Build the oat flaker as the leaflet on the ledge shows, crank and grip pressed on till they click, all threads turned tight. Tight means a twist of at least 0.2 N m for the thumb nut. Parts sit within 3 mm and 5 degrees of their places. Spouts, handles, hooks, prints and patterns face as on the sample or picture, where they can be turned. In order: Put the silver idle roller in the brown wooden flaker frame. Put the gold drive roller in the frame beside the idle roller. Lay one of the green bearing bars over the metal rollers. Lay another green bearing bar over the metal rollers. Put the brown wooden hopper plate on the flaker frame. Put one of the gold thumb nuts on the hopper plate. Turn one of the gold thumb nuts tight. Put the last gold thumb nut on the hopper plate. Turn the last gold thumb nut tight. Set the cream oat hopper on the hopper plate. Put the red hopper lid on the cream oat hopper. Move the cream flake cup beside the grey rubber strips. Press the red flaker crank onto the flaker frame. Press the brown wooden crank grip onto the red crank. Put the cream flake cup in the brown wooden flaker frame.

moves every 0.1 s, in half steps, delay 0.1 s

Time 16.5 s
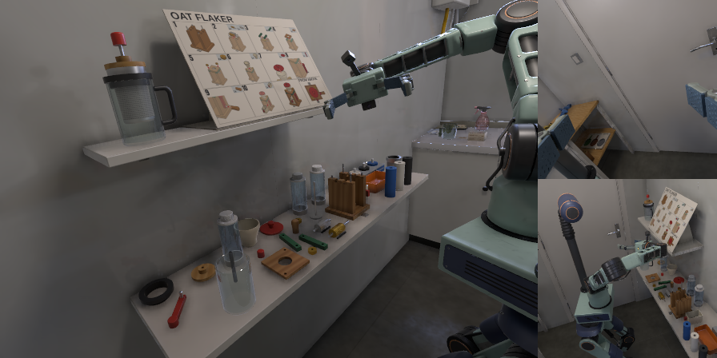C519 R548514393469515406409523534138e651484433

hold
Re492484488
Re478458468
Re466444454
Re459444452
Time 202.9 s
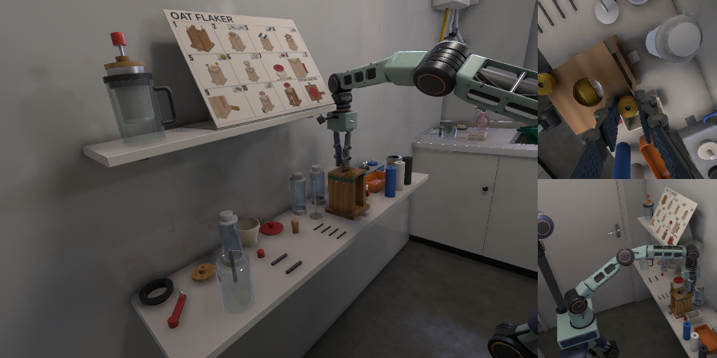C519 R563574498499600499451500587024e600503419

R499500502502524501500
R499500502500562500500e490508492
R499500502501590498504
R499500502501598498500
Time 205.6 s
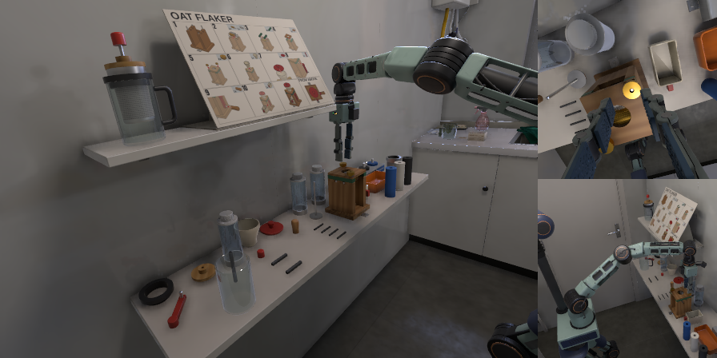C519 R563565494494600499578505562038e597499411

R506486397500462532500
R502496391502464533520
R495508393505464532500e552426428
R483518395506462533518e554440446
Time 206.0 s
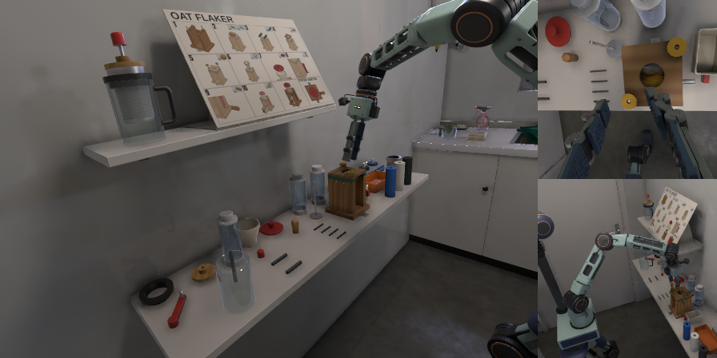C519 R564561472470595496555521581055e605477391

R465530404509460536500e549456468
R448538419513462537518e532478489
R429544440516464536500e503500508
R415544458516466536514e479518522
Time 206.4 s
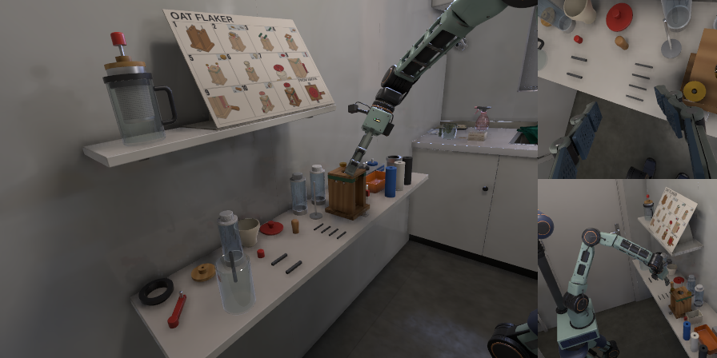C519 R556567451447584491522524595079e615467383

R407544474517470534500
R402540487516474530507
R396536496517476528500
R396532502517478528500
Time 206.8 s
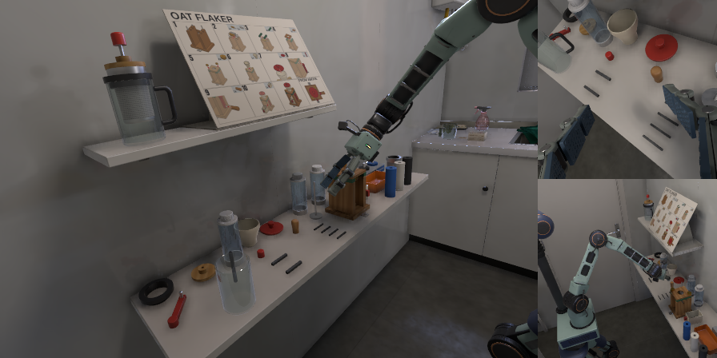C519 R536577444430570487494513599096e609474389

R394530508515484523500e446564528
R393528509512488518500e446566522
R391526509508492512500e452566518
R393524509e456566513
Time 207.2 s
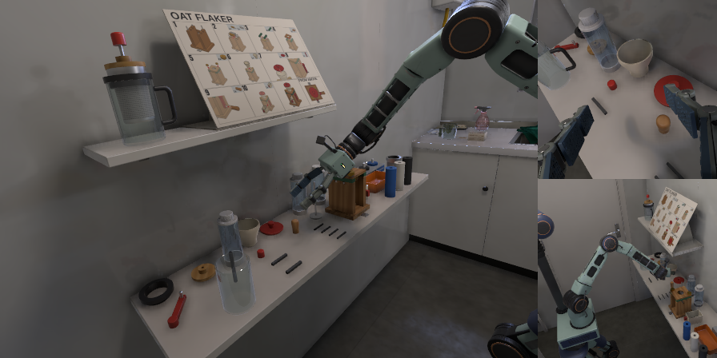C519 R513583445421560483480500598096e597487395

R398524509e459566512
R403524505500500500500e463566511
R426522503
R451520500
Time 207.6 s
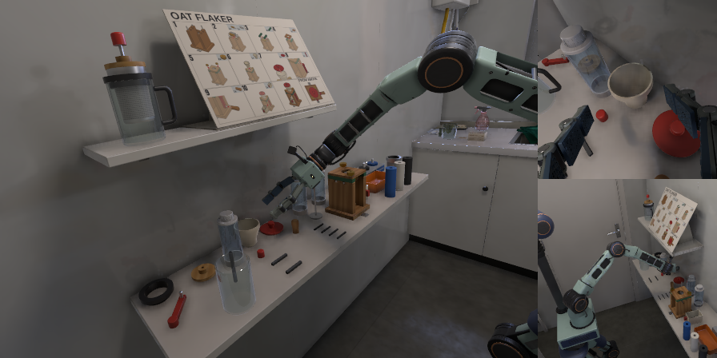C519 R490588446421558482477499597096e588501398

R474510501
R491504501
hold
hold
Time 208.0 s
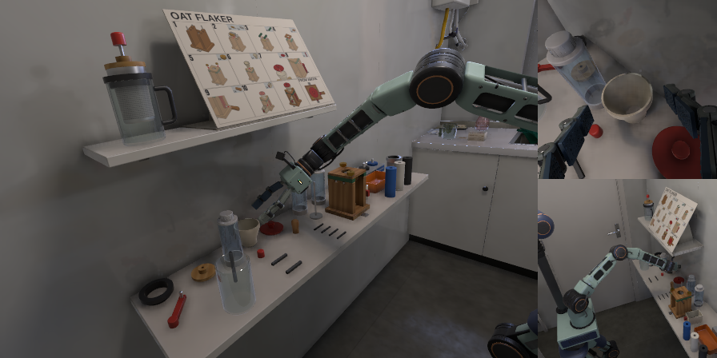C519 R483591446421558483478499597096e586507399

R489510496
R475518492
R469524490
R471522493
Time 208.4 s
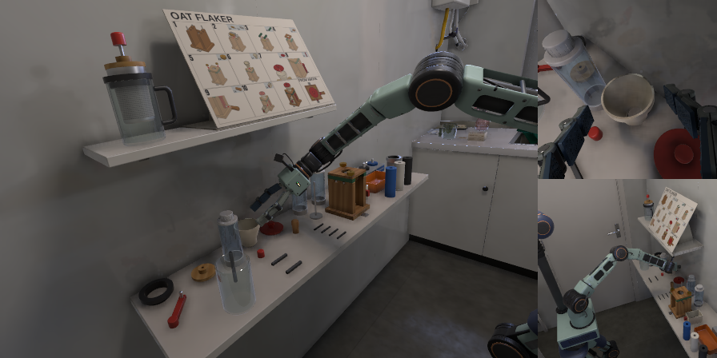C519 R481593445421558483478499597096e585509399

R476520495
R481516495
R483512495
R484508496
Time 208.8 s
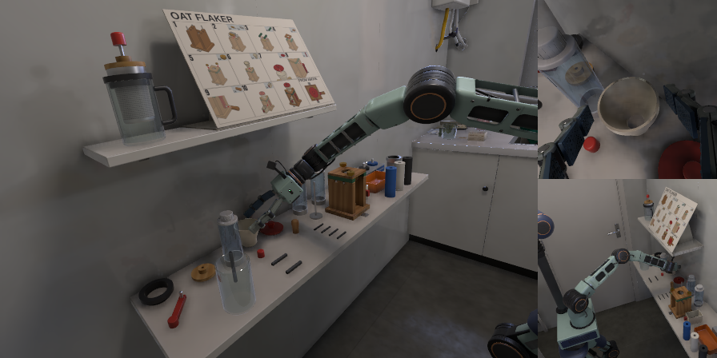C519 R475597444421558483478499597096e583515399

R492506499
hold
hold
R500500500500500500480
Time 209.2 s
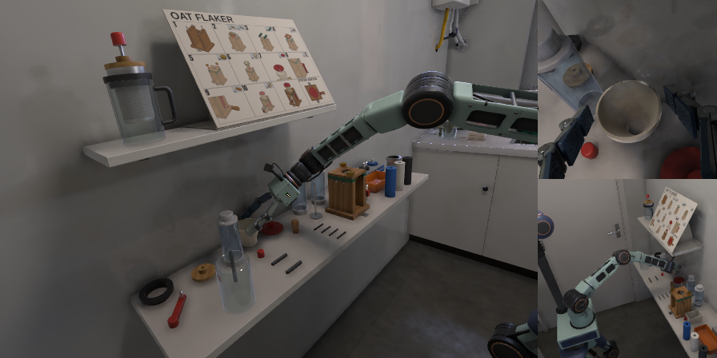C519 R473598444421558483478498597096e582517400

R500500500
hold
hold
hold
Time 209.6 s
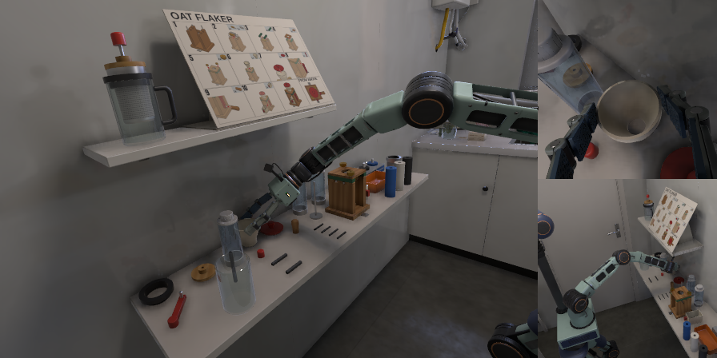C519 R473598444421558483478498597080e582517400

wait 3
R504484500
R514466503
R534454507501504498500e514448482
R558456512501510498500e520430471
